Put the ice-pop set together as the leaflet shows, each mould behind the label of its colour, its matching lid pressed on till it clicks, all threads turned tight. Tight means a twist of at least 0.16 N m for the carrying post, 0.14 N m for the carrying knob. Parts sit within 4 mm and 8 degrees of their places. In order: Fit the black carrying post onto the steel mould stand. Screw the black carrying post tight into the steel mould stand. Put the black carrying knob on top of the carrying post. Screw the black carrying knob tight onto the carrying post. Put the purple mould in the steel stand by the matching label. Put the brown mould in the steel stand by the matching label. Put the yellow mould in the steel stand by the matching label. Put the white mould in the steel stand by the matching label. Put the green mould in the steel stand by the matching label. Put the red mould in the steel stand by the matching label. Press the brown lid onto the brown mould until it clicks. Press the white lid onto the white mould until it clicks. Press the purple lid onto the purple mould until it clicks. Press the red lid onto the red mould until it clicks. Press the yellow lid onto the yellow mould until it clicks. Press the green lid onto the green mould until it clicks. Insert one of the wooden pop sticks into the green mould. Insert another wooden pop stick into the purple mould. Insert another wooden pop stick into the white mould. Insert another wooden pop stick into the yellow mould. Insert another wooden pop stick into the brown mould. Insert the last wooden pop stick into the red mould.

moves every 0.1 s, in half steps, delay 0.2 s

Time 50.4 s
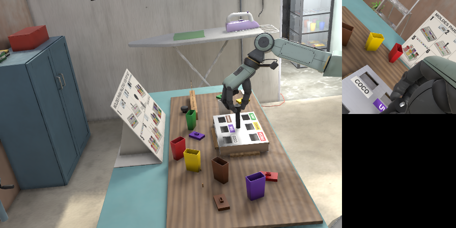C525 R549638546500600500401500486018t519538648i531574650m508575649r487550568e653598517

R502500499503562500500
R500500500502562499500
R500500500502562499500
R500500500500562500500
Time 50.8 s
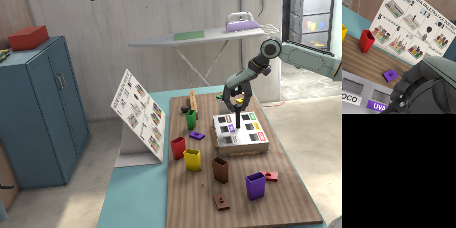C525 R549638546500600500406500534018t519538648i531574650m508575649r487551568e658600511

R500500500500562500500
R500500500502566499500
R500500500502570499500
R500500500500570500500
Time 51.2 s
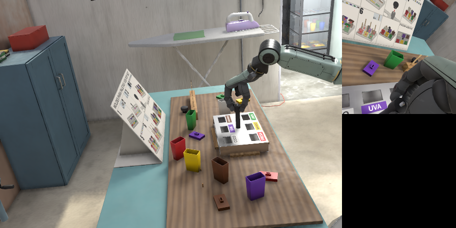C525 R549638546499600499432500573018t520538648i531574650m508575649r487551568e655600508

R500500500499574498500
R500500500500578497500
R500500500500580497500
R500500500500582500500
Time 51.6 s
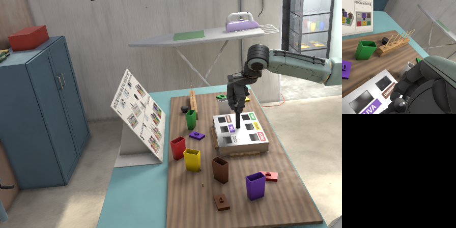C525 R549638545499600500480500598018t520538648i531574650m508575649r487551568e644596507

R500498500500576500500
R500498500499546498500
R500498500499516498500
Rt502515496i498490497m500494498
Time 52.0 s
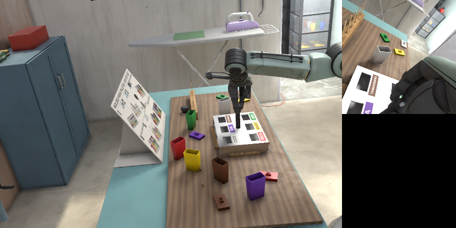C525 R549639545499600501540500592018t520538648i531574650m508574649r487551568e627587507

Rt502513496i498491497m500495498
Rt502511497i498493498m500496498
R500498500500500500500t500504499i499497499m500498499
Rt499500500i501500500m499500500
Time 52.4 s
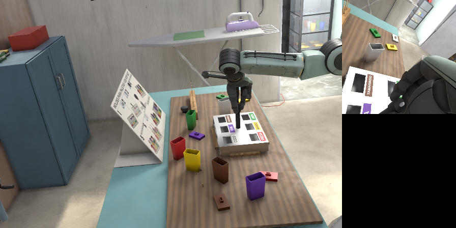C525 R549638545500600500546500589018t520537648i531574650m508575649r487551568e624585508

R500500500i500501500m500501500
R500500500500498500500t500500499i500501500m500501500
R500500500500490500500t500499500m500501500
R500500500500476500500t500497500i500503500m500503500
